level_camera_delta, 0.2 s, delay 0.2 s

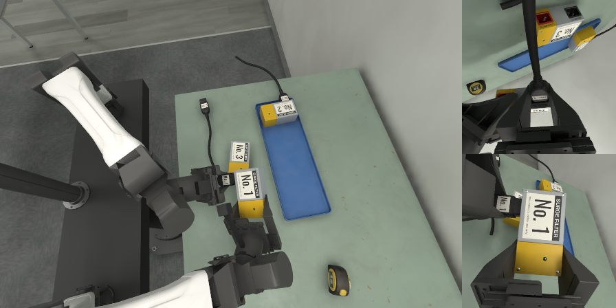R 26 558 91, 24 61 76, 93 -36 0, 66. L -50 564 145, 81 50 30, -15 -32 94, 32. Camera 723, -5 93 36, 100 5 0

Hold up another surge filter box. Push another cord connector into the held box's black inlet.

R500498500500500499490 L504497499499498500490
